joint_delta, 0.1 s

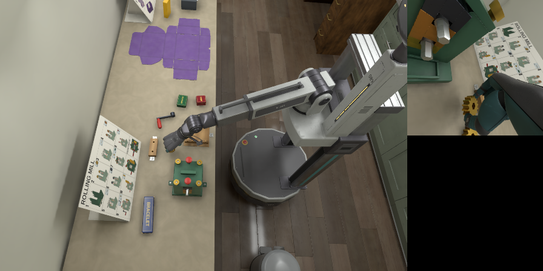R joints -16 83 137 0 -43 -26, 754 201 53, 17 -23 -96, 80 59 0, 15, tips 15 22 122, 16 71 123, 7 32 70, -8 29 65, -17 31 57. Torso joints 704. Base. Camera 688 820 1370, -7 -47 -88, -100 3 6

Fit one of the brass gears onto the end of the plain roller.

R513511499563461529486t502523493i503477494m500500500r500500499l501500501
